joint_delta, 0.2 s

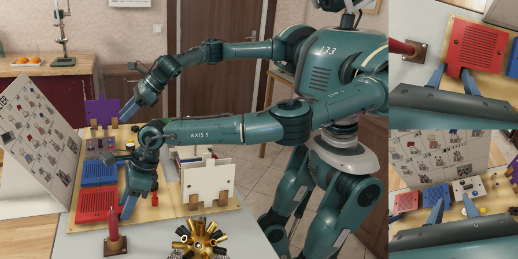R joints 85 21 -87 74 48 -64 -120, 692 -97 152, 70 1 -71, 1 -100 0, 44. L joints 79 15 -88 37 75 -61 26, 707 196 20, 37 0 -93, 1 -100 0, 44. Torso joints 464. Base. Camera 697 840 522, -22 -88 -41, -97 23 2

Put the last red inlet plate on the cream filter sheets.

L500497501493501501496461
